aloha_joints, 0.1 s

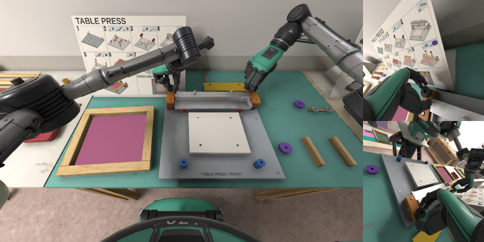R joints 86 36 -67 45 106 -110 -112, 558 -285 92, -1 1 -100, -58 81 1, 35, tips 15 22 125, 24 72 125, 6 72 125, -10 40 66, -21 39 59. L joints 81 18 -75 92 36 -110 100, 554 44 91, 0 0 -100, -77 -64 0, 36, tips 15 -21 124, 24 -72 126, 6 -72 125, -10 -40 66, -21 -39 59. Torso joints 222. Base. Head 0 46. Camera 143 0 441, 57 0 -82, 0 -100 0
[1.409, 0.314, -1.303, 1.608, 0.629, -1.920, 1.749, 0.37, 0.015, -0.021, 0.124, 0.024, -0.072, 0.126, 0.006, -0.072, 0.125, -0.010, -0.040, 0.066, -0.021, -0.039, 0.059, 1.501, 0.625, -1.161, 0.777, 1.849, -1.928, -1.954, 0.37, 0.015, 0.022, 0.125, 0.024, 0.072, 0.125, 0.006, 0.072, 0.125, -0.010, 0.040, 0.066, -0.021, 0.039, 0.059, 0.222, 0.000, 0.000, 0.000, 0.001, 0.808]

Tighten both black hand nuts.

[1.410, 0.313, -1.304, 1.606, 0.631, -1.920, 1.746, 0.37, 0.015, -0.021, 0.124, 0.024, -0.071, 0.126, 0.006, -0.073, 0.126, -0.010, -0.040, 0.066, -0.021, -0.039, 0.059, 1.500, 0.628, -1.163, 0.787, 1.846, -1.926, -1.948, 0.36, 0.015, 0.022, 0.125, 0.024, 0.072, 0.125, 0.006, 0.072, 0.125, -0.010, 0.040, 0.066, -0.021, 0.039, 0.059, 0.222, 0.000, 0.000, 0.000, 0.001, 0.807]
